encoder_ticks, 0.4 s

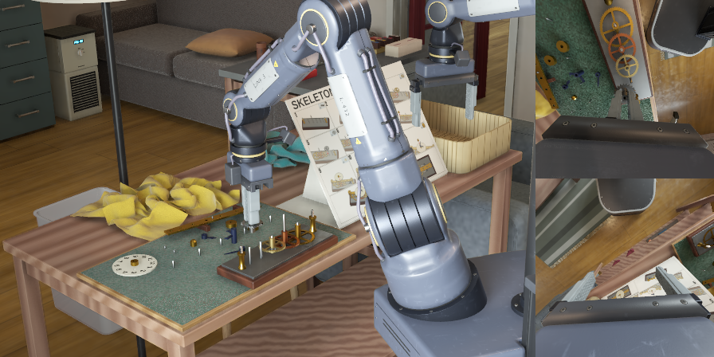R joints -34 26 -5 87 -16 77 35, 443 -42 1048, 0 0 -100, 0 100 0, 110. L joints -18 15 -47 109 -10 51 78, 380 391 920, 0 0 -100, -99 -17 0, 10. Torso joints 472. Base. Camera -1151 777 1632, 89 -25 -37, -28 -96 -4
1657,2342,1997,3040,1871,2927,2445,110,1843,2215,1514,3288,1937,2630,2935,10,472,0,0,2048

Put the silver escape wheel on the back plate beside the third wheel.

1657,2342,1997,3041,1871,2927,2445,110,1825,2200,1512,3332,1918,2604,2954,0,472,0,0,2048
